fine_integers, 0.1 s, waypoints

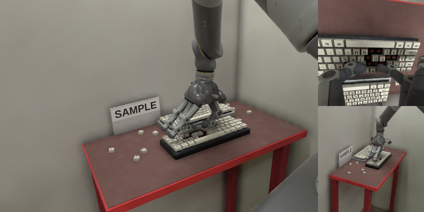R 574 -233 37, 4 12 -99, 21 97 12, 26, tips 0 -24 154, 30 125 157, 0 25 160, -30 122 159. Camera 44 319 443, 75 -55 -38, -61 -79 -8
57414,-23264,3656,3377,30898,1870,2578,0,-2423,15398,3034,12485,15677,0,2485,16009,-3035,12239,15910

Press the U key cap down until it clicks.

57451,-22758,4279,3321,30953,2632,3253,0,-3124,16228,3034,12411,15711,0,2456,15997,-3034,12561,15593
